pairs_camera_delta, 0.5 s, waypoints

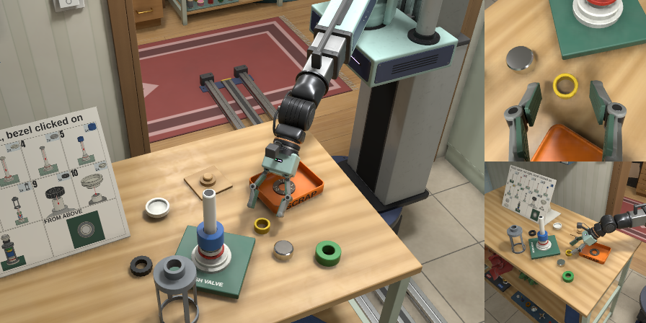R 55 105 1352, -31 95 -7, -91 -28 30, 59. Camera 1021, 1 -75 -66

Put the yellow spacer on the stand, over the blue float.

position x=-7 y=+30 z=+6
